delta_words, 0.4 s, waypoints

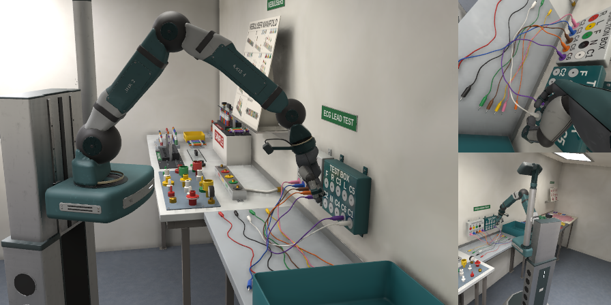R 231 384 1139, 26 75 -61, 32 53 78, 11, tips 18 28 107, 18 66 108, 7 43 74. Base. Camera 575, 0 22 98, 100 0 0

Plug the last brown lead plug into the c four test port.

R left 11 up 2 near 21 tipaway 6 cw 15 tipright 5 open 1t500500500i500500499m500500501 B500500500
